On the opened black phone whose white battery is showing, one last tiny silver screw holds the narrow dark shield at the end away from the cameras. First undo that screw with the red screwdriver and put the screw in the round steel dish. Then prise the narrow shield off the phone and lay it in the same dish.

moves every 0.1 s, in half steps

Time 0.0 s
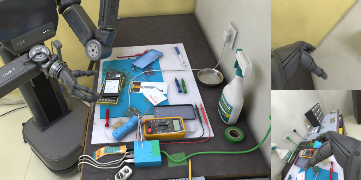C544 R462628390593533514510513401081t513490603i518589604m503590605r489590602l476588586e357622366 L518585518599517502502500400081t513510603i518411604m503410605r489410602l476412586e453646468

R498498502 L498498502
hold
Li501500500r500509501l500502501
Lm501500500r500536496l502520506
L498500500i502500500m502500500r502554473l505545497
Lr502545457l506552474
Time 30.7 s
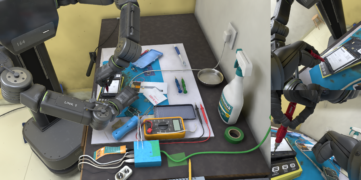C544 R488669418527569567564436541000t518536568i515537603m505536563r492534555l482532550e396627391 L464657420498600507600502498004t513468604i520449606m505455603r491464547l481465543e484594485

L496504503
L498504500
L498504500
hold
hold
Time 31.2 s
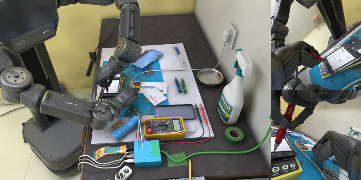C544 R488669418527569567564435541000t518536568i515537603m505536563r492534555l482532550e396627391 L464657420498600507600502498004t513468604i520449606m505455603r491464547l481465543e484594485

L498502502500492500500
L500502502500484500500
L500502502500470500500
L500502502500456500500
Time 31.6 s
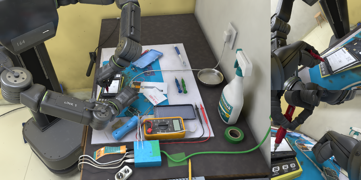C544 R488669418527569567564435541000t518536568i515537603m505536563r492534555l482532550e396627391 L464657420497600507600502508003t513468604i520449606m505455603r491464547l481465543e485594487

L501502504500442500500e516492544
L501502504500430500500t505490496
L501502506500424500500
L501502506500420500500e513476561
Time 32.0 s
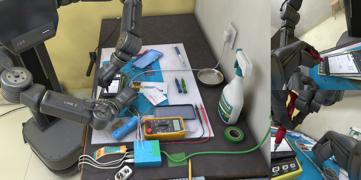C544 R488669418527569567564435541000t518536568i515537603m505536563r492534555l482532550e396627391 L465657421496600505590502543003t513468603i520449606m505455603r491464547l481465543e487592495

L501502506500420500500
L501502504500420500500e508480555
L499502504498430500500
L499500504498440500500
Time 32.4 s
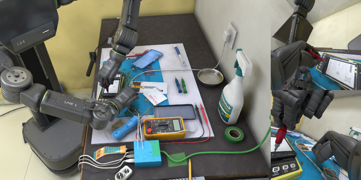C544 R488669418527569567564435541000t518536568i515537603m505536563r492534555l482532550e396627391 L465657421494600504569501573003t513468603i520449606m505455603r491464547l481465543e489588504

L499500504498456500500
L498502502500470500500
L498502502500482500500
hold
